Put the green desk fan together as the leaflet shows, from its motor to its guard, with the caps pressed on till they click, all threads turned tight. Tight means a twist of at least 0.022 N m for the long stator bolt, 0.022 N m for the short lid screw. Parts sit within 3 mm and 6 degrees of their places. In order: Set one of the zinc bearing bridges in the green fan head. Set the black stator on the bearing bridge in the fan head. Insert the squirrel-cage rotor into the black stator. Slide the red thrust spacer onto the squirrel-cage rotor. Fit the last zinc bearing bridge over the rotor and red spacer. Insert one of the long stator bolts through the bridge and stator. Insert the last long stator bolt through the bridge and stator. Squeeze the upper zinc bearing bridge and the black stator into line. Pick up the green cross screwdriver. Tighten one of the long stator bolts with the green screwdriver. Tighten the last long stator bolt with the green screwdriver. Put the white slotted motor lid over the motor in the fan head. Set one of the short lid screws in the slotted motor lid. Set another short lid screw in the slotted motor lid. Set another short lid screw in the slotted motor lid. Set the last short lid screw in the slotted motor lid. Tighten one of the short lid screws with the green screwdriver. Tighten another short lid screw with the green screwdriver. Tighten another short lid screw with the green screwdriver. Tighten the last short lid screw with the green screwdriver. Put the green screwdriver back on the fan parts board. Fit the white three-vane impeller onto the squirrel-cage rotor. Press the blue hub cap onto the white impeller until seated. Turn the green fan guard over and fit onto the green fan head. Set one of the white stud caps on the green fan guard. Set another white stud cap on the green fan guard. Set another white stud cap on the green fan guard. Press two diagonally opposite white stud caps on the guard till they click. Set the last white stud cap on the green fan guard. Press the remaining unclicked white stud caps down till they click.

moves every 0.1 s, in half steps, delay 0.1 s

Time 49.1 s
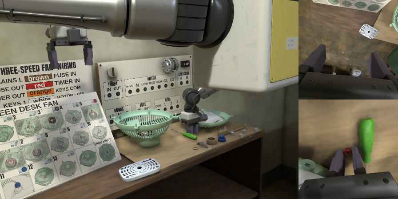C512 R544604537500600500417500444020e617520535 L441509438500600500578500562094e421475360

hold
R500500500500500500496
hold
R500500500500500500497
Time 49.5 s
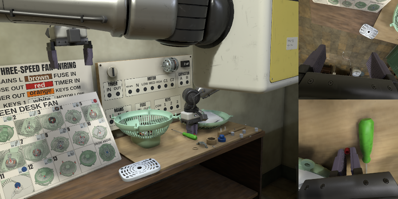C512 R544604537500600500417500444012e617520535 L441509438500600500578500562094e421475360

hold
R500500500500500500497
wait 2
R493472499
R484440498
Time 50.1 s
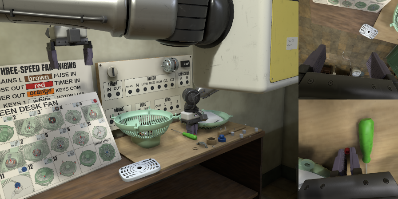C512 R544603537500600500417500444011e617519535 L441509438500600500578500562094e421475360

R469416494e492458517
R457408489
R450402486
R447404486
